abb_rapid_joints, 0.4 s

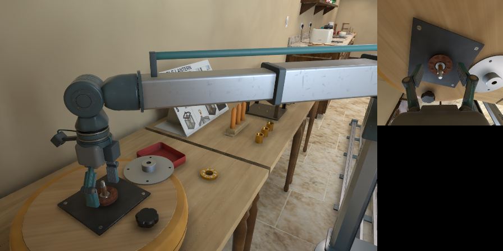R joints 45 89 253 256 0 -89 -155, 738 -681 901, 0 0 -100, -94 -35 0, 74. Torso joints 651. Base. Camera 1007 -271 1270, -76 -50 -41, -55 83 0
MoveAbsJ [44.7,89.3,252.8,255.8,0.1,-89.5,-155.1], vmax, fine, tool0;
g_MoveTo 74.4;
Set_torso [650.8];
Set_base [0.0,0.0,0.0];

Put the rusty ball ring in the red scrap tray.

MoveAbsJ [44.7,88.8,252.8,255.8,0.1,-88.9,-155.1], vmax, fine, tool0;
Set_base [-0.2,0.0,0.0];
